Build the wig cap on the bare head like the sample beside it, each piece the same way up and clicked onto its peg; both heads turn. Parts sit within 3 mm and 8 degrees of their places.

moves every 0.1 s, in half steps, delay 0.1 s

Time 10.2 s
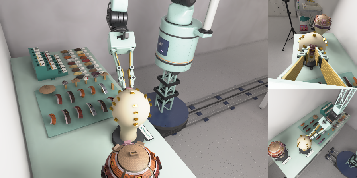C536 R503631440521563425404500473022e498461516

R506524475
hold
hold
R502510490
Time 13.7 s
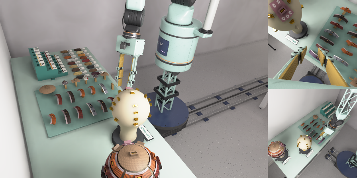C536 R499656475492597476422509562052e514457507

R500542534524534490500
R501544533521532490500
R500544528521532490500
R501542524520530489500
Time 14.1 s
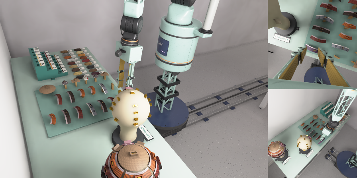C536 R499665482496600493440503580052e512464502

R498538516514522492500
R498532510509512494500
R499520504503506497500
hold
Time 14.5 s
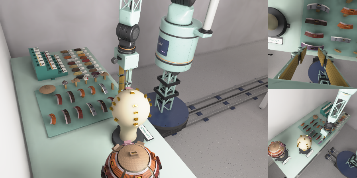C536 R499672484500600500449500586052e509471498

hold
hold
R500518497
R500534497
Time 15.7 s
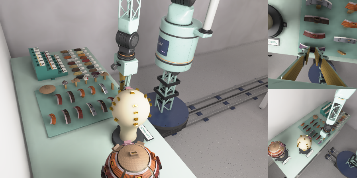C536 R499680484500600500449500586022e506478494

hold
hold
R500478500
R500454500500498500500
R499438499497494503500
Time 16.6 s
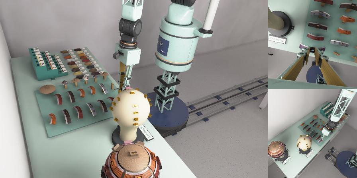C536 R498666483494599489438505579022e510464502

R493482482474474511500
R493480482472474511500
R495480480470474509500
R497478477470472509500
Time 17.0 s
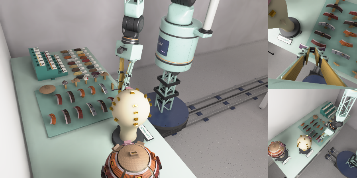C536 R497662478489594468424513563022e506464506

R497476477470472507500
R499476476469474505500
R497478477469474505500
R500478477469474505500
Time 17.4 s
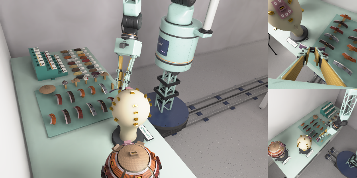C536 R496656473492585448412518544022e498466511

R500478477467474507500
R500476477466474505500
R500478477466474505500
R502478479466474505500
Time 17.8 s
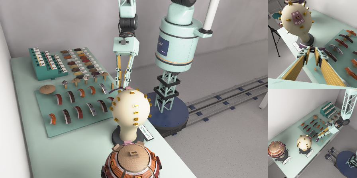C536 R497651468499572431405521523022e486473516

R503478477465474507500
R503478477465476507500
R503480477465476507500
R503482475465476509500
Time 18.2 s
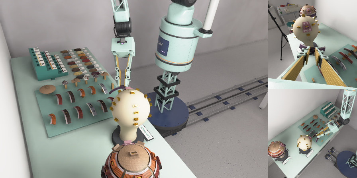C536 R498646463508555417402517502022e474483520

R503484475465476509500
R503486475463478508500
R502488473463480508500
R502492473465480509500
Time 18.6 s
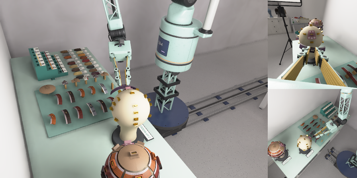C536 R499642458519535408402508483022e464497522

R502496473467482509500
R505500470477488505500
R508506468487494501500
R507506479
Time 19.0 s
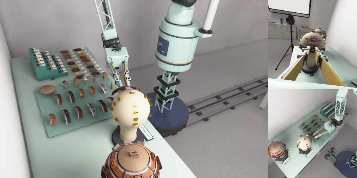C536 R500642451528520406404501472022e460508519

R502504493499502501500
R500500500
hold
hold
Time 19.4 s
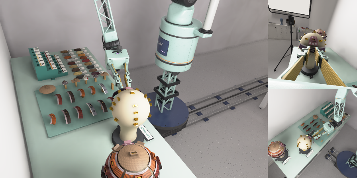C536 R500642450527520406404500473022e461509518

hold
R502502493
R504504485
R504506482
R504504482
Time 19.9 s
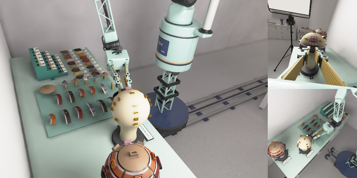C536 R501643448527520406404500472022e462510516

R506504480
R506504477
R506506477
R507508470
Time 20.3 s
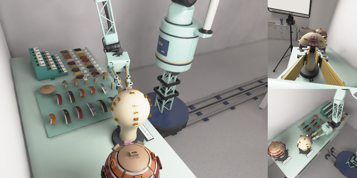C536 R501643445527520406404500473022e464510513

R507508470
hold
R506508472
hold
R507506473
R502504487
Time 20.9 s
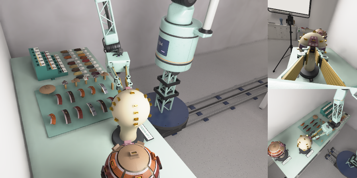C536 R501643445527520406404500473022e464510513

R499500501
R500500503
R501500501
R501500501
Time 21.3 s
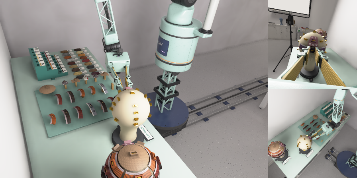C536 R501643445526520406404500473022e464510513

hold
R500500503500500500516
R500500500
hold
hold
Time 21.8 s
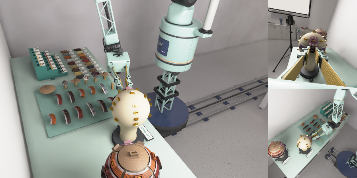C536 R501643445526520406404500473031e464510513

R500500500
hold
hold
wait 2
R493498518504502499500
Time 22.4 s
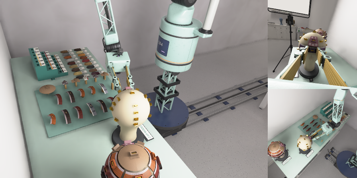C536 R501643445526520406404500473038e464510513

R487498538509504497500
R479500553516512496500
R475508558524518493514
R472514563531520492500
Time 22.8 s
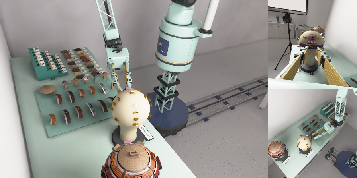C536 R497644455519529406402505481038e462504520

R469518569534522492500
R471520570534522492500
R471520573534524492500
R469522575535524491500
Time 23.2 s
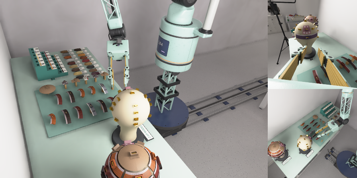C536 R491648470507548413401514500052e462492529

R471522576535524491500
R469522577535524493500
R471524579535526493500
R471524579535526493500
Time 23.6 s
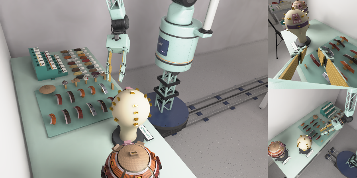C536 R484652486496567425404518521052e465481535

R472524580537526492500
R471524579537526492500
R471524582535526493500
R469524583535526493500
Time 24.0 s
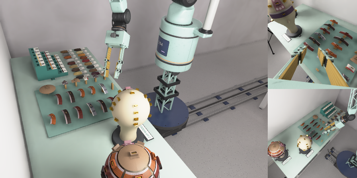C536 R478658504489582443411516542052e468473540

R471524582537528492500
R472522580537528492500
R472522580535528491500
R472522577534528492500
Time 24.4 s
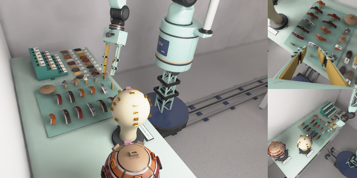C536 R472663521486593465422511561052e471467543

R472520575534528489500
R474518570533528488500
R475518566531528486500
R481518558529528483500
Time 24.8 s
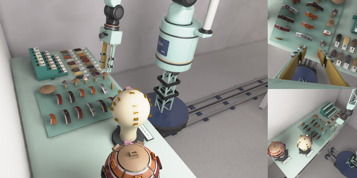C536 R467667536491599487436504577052e471465546

R484518546523528483500
R490520530517520486500
R496524513511512492500
R496516501
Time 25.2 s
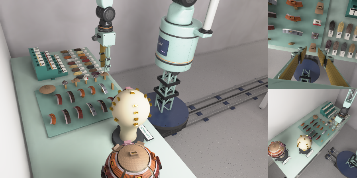C536 R465671544500600499448501586052e468469546

hold
hold
hold
R500518500
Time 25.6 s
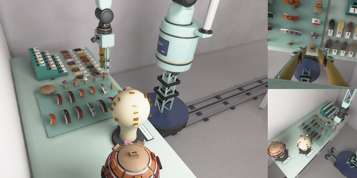C536 R464672543500600500449500586052e467469545

R501534499
R501538499
R500526500500500500460
R501516501500500500460
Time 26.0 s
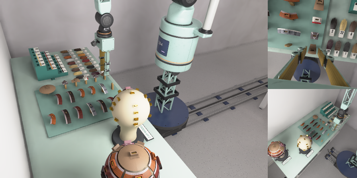C536 R464679543500600500449500586052e464476543

R500510500500500500460
hold
R500500500500500500460
R500500500500500500472
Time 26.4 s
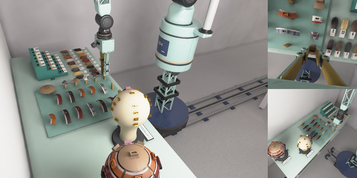C536 R464680543500600500449500586022e463477543

hold
hold
hold
R500478500
R501458496499498501500
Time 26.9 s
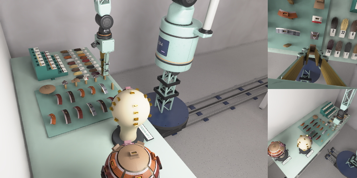C536 R464680543500600500449500586022e464476543

R503452480494486506500
R505466462489472508500
R508472448486466508500
R511470439483464508500
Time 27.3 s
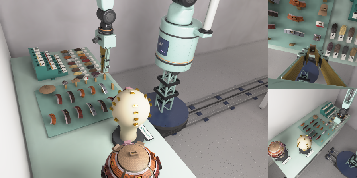C536 R465671538496600495438501578022e470468542

R511470431482464507500
R515470427479464504500
R515470424477466503500
R517470422475466502500
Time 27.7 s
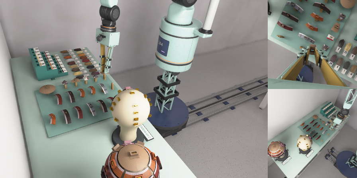C536 R468664523494598482419506559022e476462540

R517470422476466501500
R518470421476464501500
R517468420476464501500
R515466418475464500500
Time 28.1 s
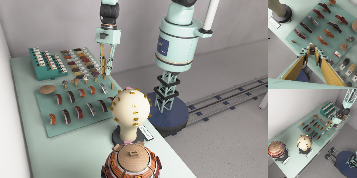C536 R471657506498594467407511535022e480459539

R515464418475466500500
R517464420475466500500
R515466418475464500500
R515466418476464498500
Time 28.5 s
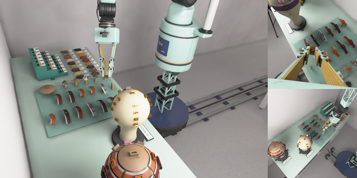C536 R475650489507588454401513509022e482458537

R515464421476464498500
R515462421476464498500
R515462421476464498500
R515464421477464497500
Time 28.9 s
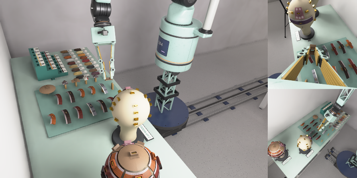C536 R478642472521581445403512481022e483459534

R512462424479466498500
R512462427479466498500
R514464428479464498500
R514466428480464497500
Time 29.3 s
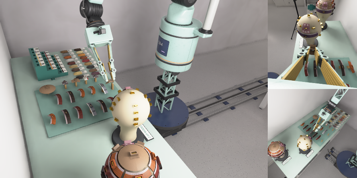C536 R481634456536574443411508455022e484462530

R514466431480464497500
R514468437482462498500
R513474445484464498500
R515484452487466496500
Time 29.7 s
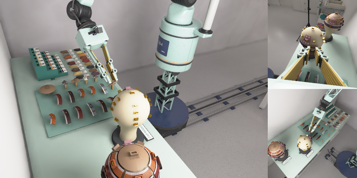C536 R484627442552567448428503431022e484468523

R517500463490478496500
R522516473494490497500
R514514486
hold
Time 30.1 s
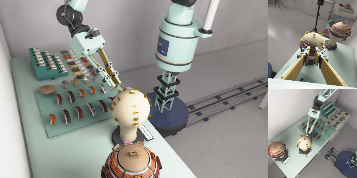C536 R489627435561564453439501421022e484474517

R499500501
hold
hold
hold
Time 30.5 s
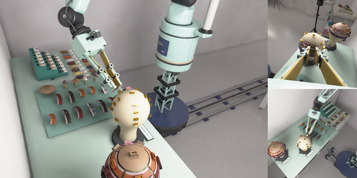C536 R489628435561564452438500421022e484474517

R506506497
R511512492
R513514490
R513512490
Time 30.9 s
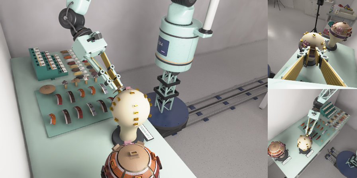C536 R490630433561564453438500421022e484475515

R513512490
R514514489
R516516487
R519522485
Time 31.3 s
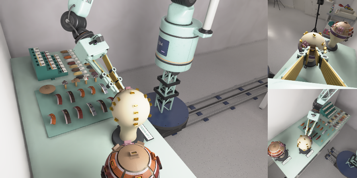C536 R492631432561564452438500421022e485476514

R519522485
hold
R517522486501500501500
hold
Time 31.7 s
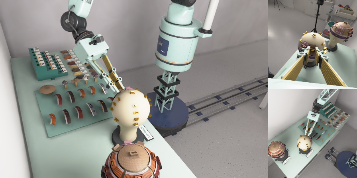C536 R492631432561563452438500421022e485476514

R517520486
R509510494
R499500501
R499498501
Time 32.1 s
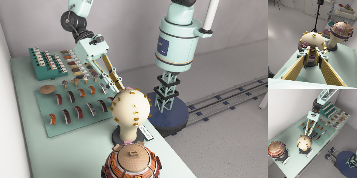C536 R492631432561564452438500421022e485476514

R500498500
hold
hold
R501500499500500500516
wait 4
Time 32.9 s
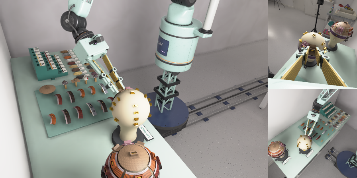C536 R492631432561564452438500421038e485476514

R500502500
hold
hold
hold
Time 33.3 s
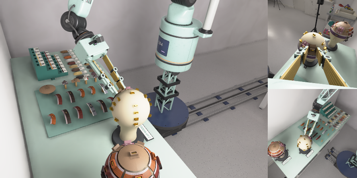C536 R492631432561564452438500421038e485476514

R490492510500502500500
R479486518501508501500
R473494526504520504500
R474510531507530507514
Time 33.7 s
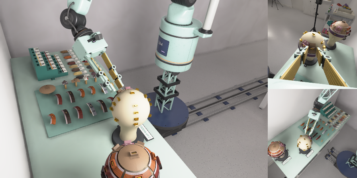C536 R488630435556565449433500426038e484472518

R471522536511536509500
R465526545514538509500
R465530548515536510500
R464530549517536509500
